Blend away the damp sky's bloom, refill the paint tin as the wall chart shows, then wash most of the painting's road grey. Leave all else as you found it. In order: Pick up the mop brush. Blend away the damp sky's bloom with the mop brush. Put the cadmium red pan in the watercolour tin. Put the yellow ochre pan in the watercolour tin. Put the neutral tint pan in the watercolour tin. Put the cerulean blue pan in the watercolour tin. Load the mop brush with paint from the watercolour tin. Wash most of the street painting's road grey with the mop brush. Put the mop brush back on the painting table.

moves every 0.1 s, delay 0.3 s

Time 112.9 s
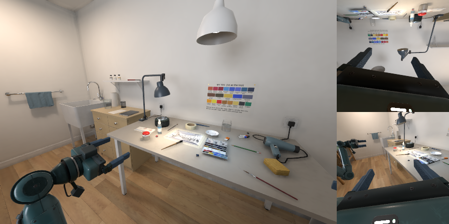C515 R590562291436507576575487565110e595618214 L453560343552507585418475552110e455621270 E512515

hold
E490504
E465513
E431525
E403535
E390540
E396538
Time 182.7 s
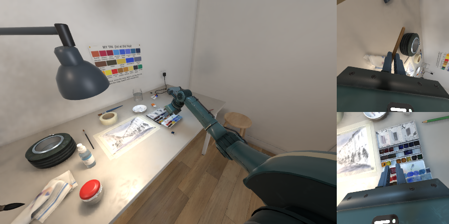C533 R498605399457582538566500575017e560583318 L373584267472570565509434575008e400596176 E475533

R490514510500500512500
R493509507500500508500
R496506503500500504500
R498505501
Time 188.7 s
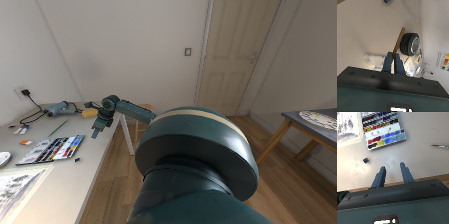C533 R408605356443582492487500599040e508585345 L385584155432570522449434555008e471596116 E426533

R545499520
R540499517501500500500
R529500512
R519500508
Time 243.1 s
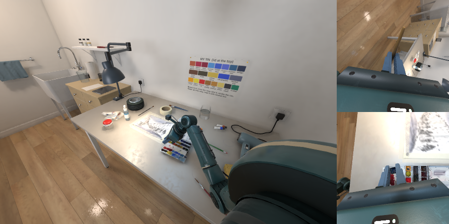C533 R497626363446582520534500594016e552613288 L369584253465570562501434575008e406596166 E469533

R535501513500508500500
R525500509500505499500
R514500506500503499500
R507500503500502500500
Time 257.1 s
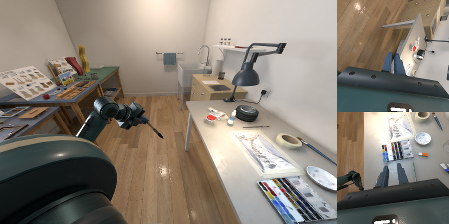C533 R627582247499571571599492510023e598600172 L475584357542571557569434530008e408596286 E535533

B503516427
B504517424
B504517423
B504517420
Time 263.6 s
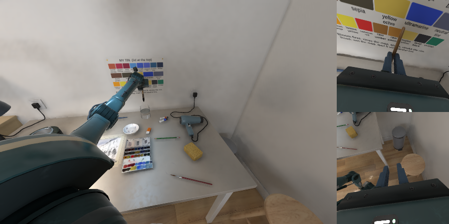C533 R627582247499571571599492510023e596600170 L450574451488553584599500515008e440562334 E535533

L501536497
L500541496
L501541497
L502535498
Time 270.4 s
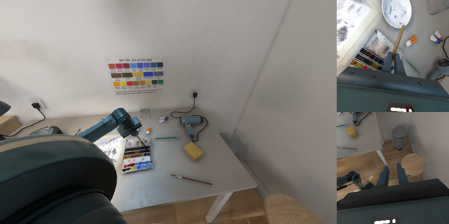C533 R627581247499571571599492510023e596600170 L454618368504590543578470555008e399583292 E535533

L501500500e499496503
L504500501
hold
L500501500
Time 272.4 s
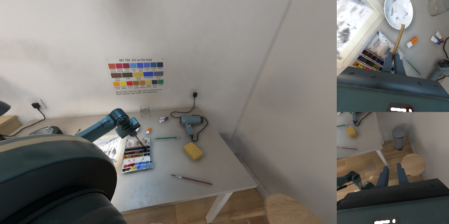C533 R627581247499571571599492510023e596600170 L452618368505590543578470555008e398582290 E535533

L500481501
L500484501
L500490500
L500495500
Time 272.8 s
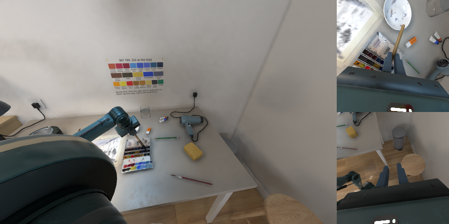C533 R627581247499571571599492510023e596600170 L452615368504590544578470555008e398581291 E535533

hold
hold
hold
B500499503
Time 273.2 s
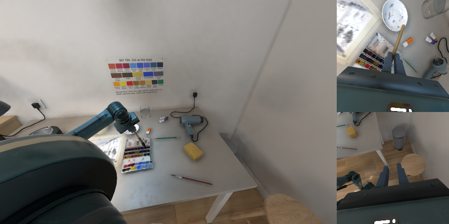C533 R627581247499571571599492510023e596600170 L452610368504590543578470555008e398580292 E535533

B501497511
B503493522
B505489534
B506486545
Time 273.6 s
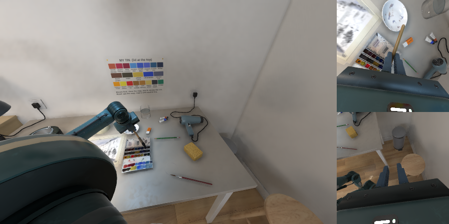C533 R627581247499571571599492510023e597600170 L452610368504590543578470555008e398580292 E535533

B507484555
B508482562
B510479570
B511478574
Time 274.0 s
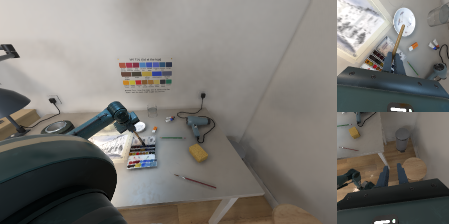C533 R627581247499571571599492510023e596600170 L452610368504590544578470555008e398580293 E535533

B511477577
B511477577
B510477577
B510478574
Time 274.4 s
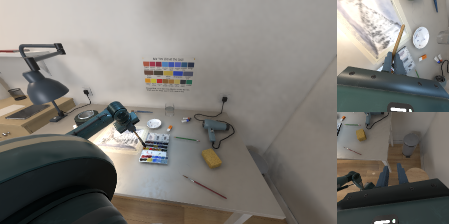C533 R627581247499571571599492510023e596600170 L452610368504590544578470555008e398580293 E535533

B510480568
B509482562
B507484554
B506486545
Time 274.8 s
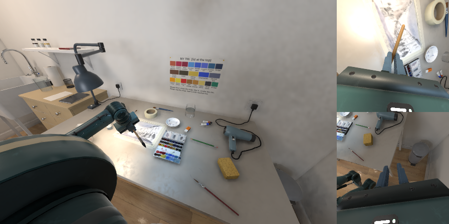C533 R627582247499571571599492510023e596599170 L452610368504590544578470555008e398580292 E535533

B504489535
B503493523
B501497511
hold
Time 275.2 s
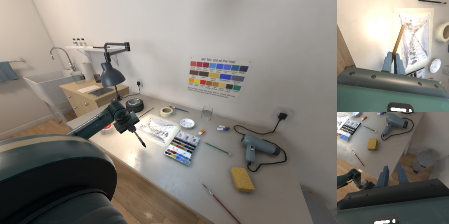C533 R627581247499571571599492510023e597599170 L452610368504590544578470555008e398580293 E535533

hold
hold
hold
L503499504500502501500
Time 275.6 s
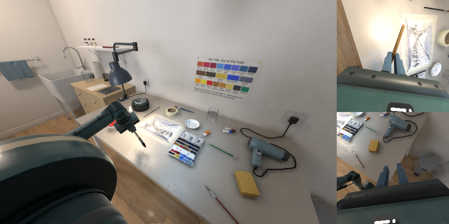C533 R627581247499571571599492510023e596599170 L452610368504590543578470555008e398580292 E535533

L506499510500504503500
L511498519500507506500
L517497526500510509500
L519497530501512510500e519487535
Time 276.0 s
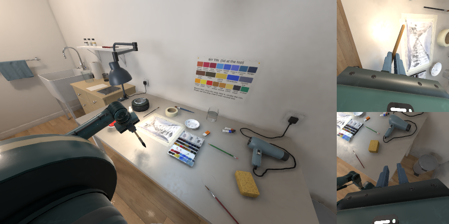C533 R627581247499571571599492510023e597600170 L452610369504590543579470554008e398579293 E535533

L519497530501512510500e527502530
L522498531500513511500e534511528
L524498532500514512500e538511527
L525499531501515512500
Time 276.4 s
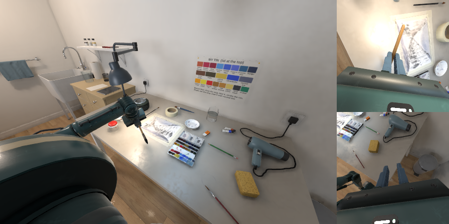C533 R627581247499571571599492510023e596600170 L458609379498590543588481543008e403572307 E535533

L524500530501514512500
L524501529501514513500
L524502528501514513500
L523503527501514512500e537502514
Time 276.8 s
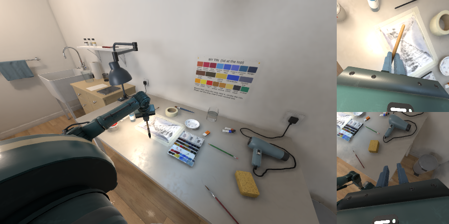C533 R627581247499571571599492510023e596600170 L467608393491589544597497525008e418576318 E535533

L522503526501514512500
L520505525501514512500
L518505524501514512500
L516506523501514512500
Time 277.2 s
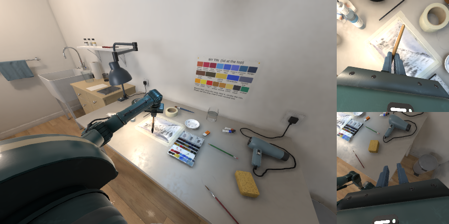C533 R627581247499571571599492510023e596600170 L476608406484586548599516505008e435577326 E535533

L514506522501514512500
L511506520501513512500
L509505517501512511500
L507505512500509507500
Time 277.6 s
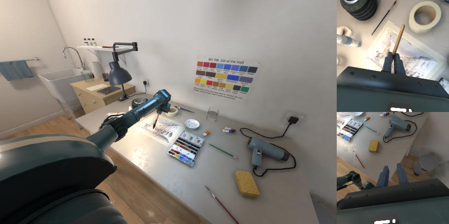C533 R627581247499571571599492510023e597600170 L484610416478583552593534485008e449574331 E535533

L505504508500506504500
L502502503500503502500
hold
L500500500
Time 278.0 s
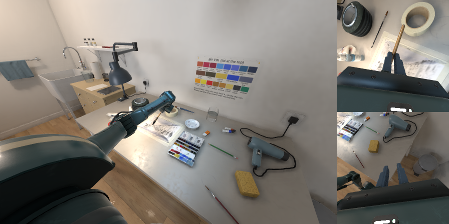C533 R627581247499571571599492510023e596600170 L487612424475579556583548471008e457571333 E535533

L500501500500500500500
hold
L500500500
hold
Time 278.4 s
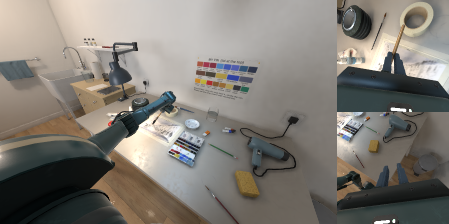C533 R627581247499571571599492510023e597600170 L488613425475578557581549468008e459571333 E535533

hold
L497506502
L495512502
L496516500
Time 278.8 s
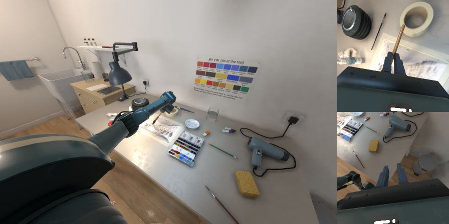C533 R627581247499571571599492510023e597600170 L488613425475578557581549468008e459571333 E535533

L500516497
L505511492
L509504488
L511501486
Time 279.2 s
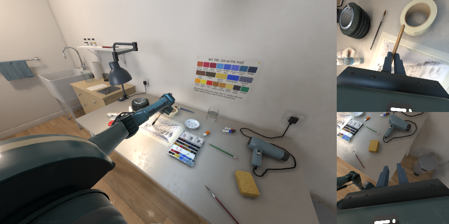C533 R627581247499571571599492510023e597600170 L486617425475578557581549468008e459572332 E535533

L512501485
L513501485
L511501486
L507500490
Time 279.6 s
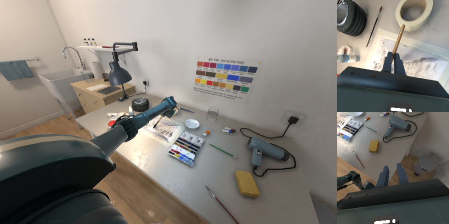C533 R627581247499571571599492510023e597600170 L490620421475578557581550468008e458575331 E535533

L502501496
L494501503
L487501509
L484501512
